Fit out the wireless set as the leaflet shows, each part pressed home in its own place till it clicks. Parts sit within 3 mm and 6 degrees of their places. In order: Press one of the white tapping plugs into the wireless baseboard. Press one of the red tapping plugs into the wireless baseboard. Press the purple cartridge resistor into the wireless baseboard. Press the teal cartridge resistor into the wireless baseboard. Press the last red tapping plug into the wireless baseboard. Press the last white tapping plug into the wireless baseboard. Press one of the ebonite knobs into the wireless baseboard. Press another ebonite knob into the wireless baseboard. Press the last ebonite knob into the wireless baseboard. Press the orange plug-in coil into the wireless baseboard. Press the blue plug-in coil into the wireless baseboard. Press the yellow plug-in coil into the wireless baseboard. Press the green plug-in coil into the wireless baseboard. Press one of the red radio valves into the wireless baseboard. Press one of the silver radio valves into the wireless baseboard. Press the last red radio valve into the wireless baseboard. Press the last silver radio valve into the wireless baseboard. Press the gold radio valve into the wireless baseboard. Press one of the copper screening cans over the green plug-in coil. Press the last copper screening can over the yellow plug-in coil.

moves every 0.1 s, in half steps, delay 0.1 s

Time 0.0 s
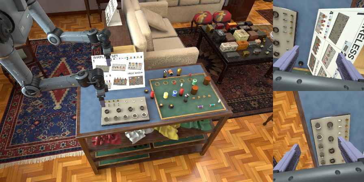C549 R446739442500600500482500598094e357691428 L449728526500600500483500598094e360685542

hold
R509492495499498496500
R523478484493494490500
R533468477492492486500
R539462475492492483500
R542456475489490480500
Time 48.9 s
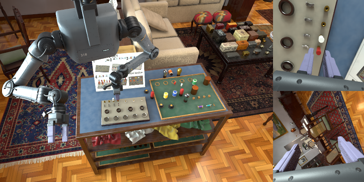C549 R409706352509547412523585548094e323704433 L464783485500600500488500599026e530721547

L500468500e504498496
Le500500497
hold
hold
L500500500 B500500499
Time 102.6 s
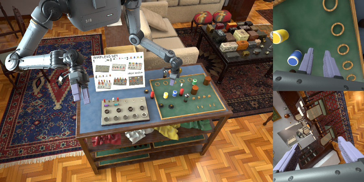C549 R440668382524547415514585551094e341666447 L578782521499600500538500593027e501699562

L585508525499494499500
L571512521
L556514516501498499500
L532518511
L511520503500498500500
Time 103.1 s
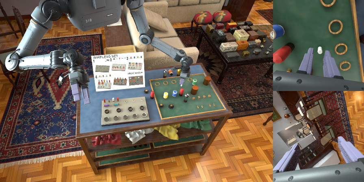C549 R440669382524547415514585551094e341666447 L597785526500600500535500594027e520695558

L500514500
hold
hold
hold
L497518503
L498532504
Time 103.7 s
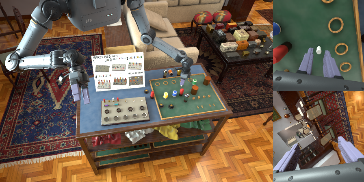C549 R440669382524547415514585551094e341666447 L598787526500600500534500594027e523694557

L500532503
L501524499
L499514499
hold
hold
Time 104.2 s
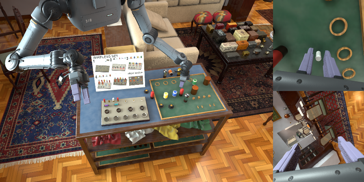C549 R440669382524547415514585551094e341666447 L598794527500600500534500594027e526693556

hold
L501500499501500499494
hold
hold
hold
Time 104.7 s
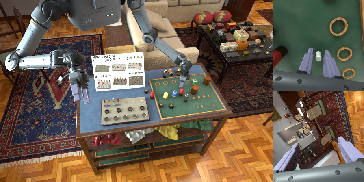C549 R440669382524547415514585551094e341666447 L598794527500600501534499594027e526693556

hold
L500500500500500500494
hold
L500500500500500500494
hold
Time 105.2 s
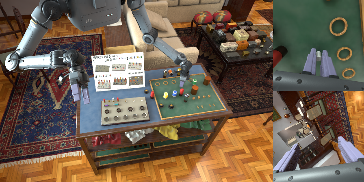C549 R440669382524547415514585551094e341666447 L598794527500600501534499594013e526693556

hold
L500500500500500500496
L500500500500500500496
L500500500500500500504
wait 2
L500480500
L500460500
L499446501
L499442501
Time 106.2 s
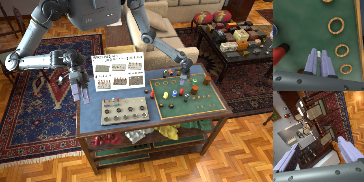C549 R440669382524547415514585551094e341666447 L598788527501600500534499594012e524694557

L500462503
L500488500
hold
hold
L478486493
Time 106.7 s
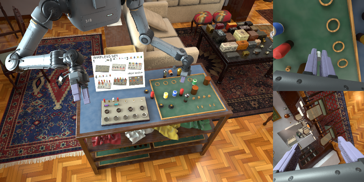C549 R440669382524547415514585551094e341666447 L598782527500600501534499594012e520695558

L450474484
L420482476499496501500
L408492471
L401496469500496500500
L398498469501496501500
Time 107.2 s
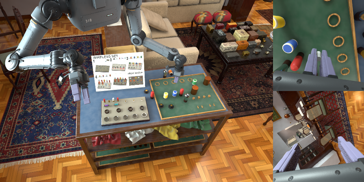C549 R440669382524547415514585551094e341666447 L580777522500600500532500595012e505698560

L398500469500496503500
L399500468499496501500
L399498468500496500500
L401498469500496500500
L401498469499496501500
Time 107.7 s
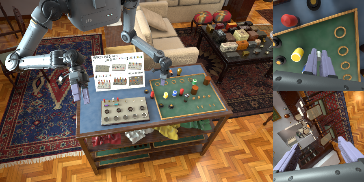C549 R440669382524547415514585551094e341666447 L552777513500600500529500596012e486698568

L399498468499496501500
L399500468500496500500
L402500471500496500500
L402498471500496503500e510492534
L401498469500496503500e517494528
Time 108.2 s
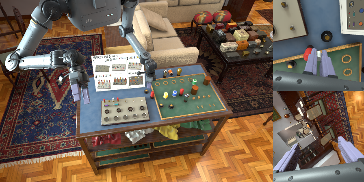C549 R440669382524547415514585551094e341666447 L524777505500600500524500597012e481695579

L402498468500496500500e522498518
L399498468500496500500e524500508
L399498468499496501500e527504497
L402498468e526506487
L401498469501496501500
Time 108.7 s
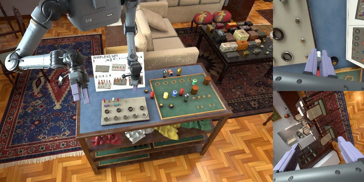C549 R440669382524547415514585551094e341666447 L496776497499600500521500598012e488694583

L399496468501496501500
L399498468499496501500
L401498469499496501500
L401498469
L402498468500496500500
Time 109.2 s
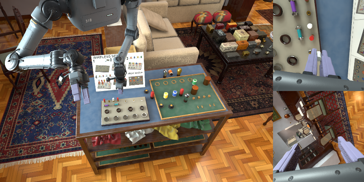C549 R440669382524547415514585551094e341666447 L469775489499600500517500599012e492697574

L408506471
L419518474501496501500
L446532482
L469540490499498501500
L487538498
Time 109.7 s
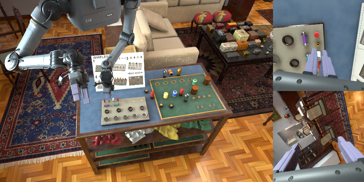C549 R440668382524547415514585551094e341666447 L448781482499600501514500599012e484698560

L494528500
L500514500
hold
hold
hold
L500504500501500499500
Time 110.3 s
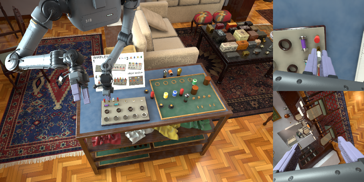C549 R440669382524547415514585551094e341666447 L447786482498600500514501599012e480698559

L500510500502500496500
L500514500
L499514501
L500516500
L500516500
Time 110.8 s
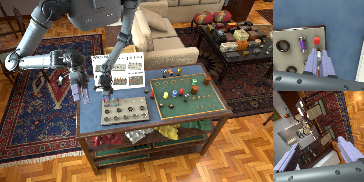C549 R440669382524547415514585551094e341666447 L447788482500600500514500599012e479698557

L500518500
L500522500
hold
L500514503
hold
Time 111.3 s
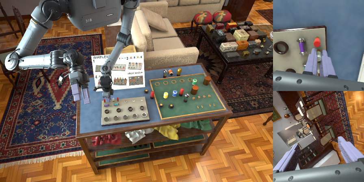C549 R440669382524547415514585551094e341665447 L447791482500600500514500599012e478697556

hold
L500506503
L500500503
L500498503
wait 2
L501498501501500501514
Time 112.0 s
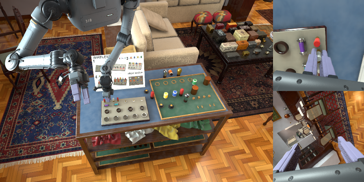C549 R440668382524547415514585551094e341666447 L447791482500600500514500599012e478697556

hold
hold
hold
hold
hold
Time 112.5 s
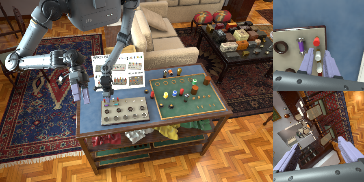C549 R440669382524547415514585551094e341666447 L447790483500600500514500599026e478697557

L499500499
hold
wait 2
L501470501500500500514
L510444505
L539446519
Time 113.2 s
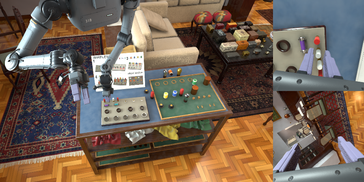C549 R440668382524547415514585551094e341666447 L447786482499600500514500599026e479698557

L570462531501498499500
L589480540
L595498541500498500500e536494565
L595510543
L596514542500498500500
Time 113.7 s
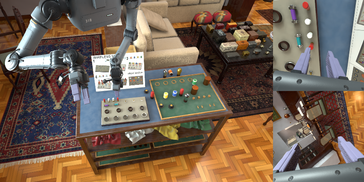C549 R440669382524547415514585551094e341666447 L468779491500600500512500599040e490698571

L593516542
L592518540499498499500
L593518542
L593518539501498499500
L593518539
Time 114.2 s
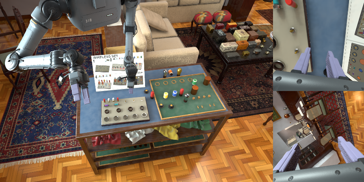C549 R440669382524547415514585551094e341666447 L494784502500600500511500599040e488694585

L590518539500498500500
L585520539
L577522533499498499500
L563520527
L547522522e509504492
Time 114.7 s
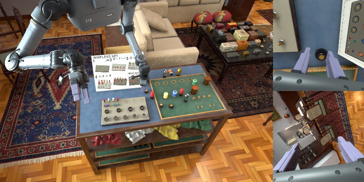C549 R440669382524547415514585551094e341666447 L517789512500600500509500600040e482693585

L528522512e514506492
L513520505
L501512501
L500504500
hold
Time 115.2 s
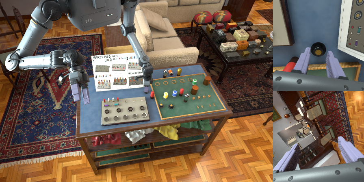C549 R440669382524547415514585551094e341666447 L522794514500600500509500600040e484694583

hold
L499514499500498500500
L499526499
L499526499
L501520501
L501512501
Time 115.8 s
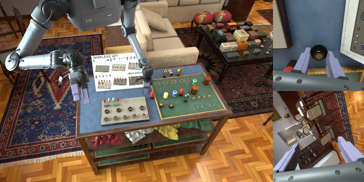C549 R440669382524547415514585551094e341666447 L522799514500600500508500600040e485695581

hold
hold
hold
L500500500501500501494
hold
L500500500500500500500
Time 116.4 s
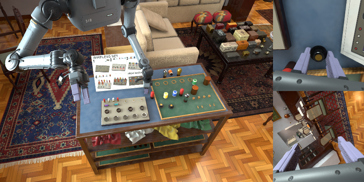C549 R440669382524547415514585551094e341666447 L522800514500600500508500600040e486695580

hold
L500500500500500500494
hold
L500498500500500500494
hold
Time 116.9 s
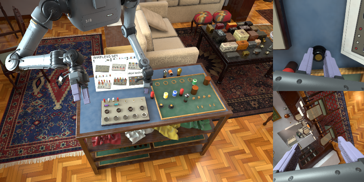C549 R440669382524547415514585551094e341666447 L522800514500600500508500600027e486695580

L500500500
hold
L500500500500500500494
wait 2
L500480500
L500460500
L500446500
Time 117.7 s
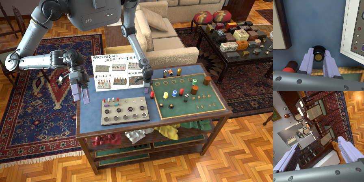C549 R440669382524547415514585551094e341666447 L522798514500600500508500600027e485695581

L500442500
L500462500
L500488500
hold
hold
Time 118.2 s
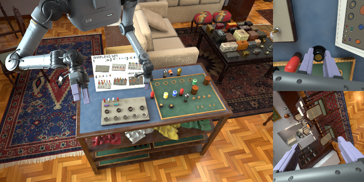C549 R440669382524547415514585551094e341666447 L522787514500600500509500600027e482693585

L481490485
L459478467500502500500
L440480452
L430488445500502500500
L423494440
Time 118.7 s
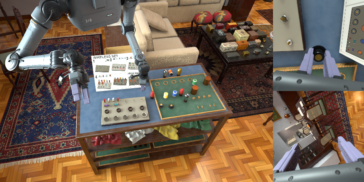C549 R440669382524547415514585551094e341666447 L510783505500600500510500600027e485694584

L422496439499504501500
L422498439
L423498440500502500500
L429500443500502500500
L437504449
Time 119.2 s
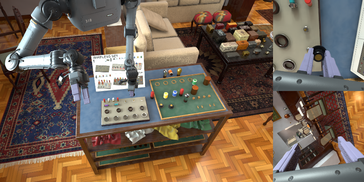C549 R440669382524547415514585551094e341666447 L491783490500600500512500599027e489697576

L446508460499502501500e502506458
L459512470
L479516484
L490518493
L499512499
